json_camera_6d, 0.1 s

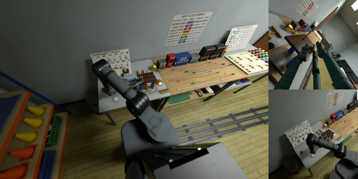R 65 -98 828, 86 -36 35, 8 -59 -80, 32. Base. Head -17 56. Camera 1613, 0 -56 -83
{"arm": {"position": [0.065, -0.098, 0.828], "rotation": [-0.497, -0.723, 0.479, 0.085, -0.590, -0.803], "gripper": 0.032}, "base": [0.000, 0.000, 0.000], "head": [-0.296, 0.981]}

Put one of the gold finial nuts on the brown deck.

{"arm": {"position": [0.065, -0.097, 0.828], "rotation": [-0.496, -0.724, 0.479, 0.085, -0.589, -0.803], "gripper": 0.029}, "base": [0.000, 0.000, 0.000], "head": [-0.297, 0.981]}
